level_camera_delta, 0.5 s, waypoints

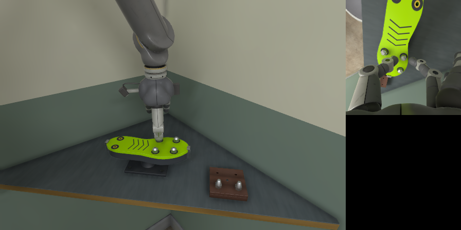R -48 344 549, 0 100 0, -8 0 100, 26, tips 0 -25 176, 30 124 157, 0 24 178, -30 124 157. Base. Camera 461, -1 47 88, 100 1 0

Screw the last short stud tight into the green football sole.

R500510501500378500501t500499501i500500500m500500500r500500501 B500500500
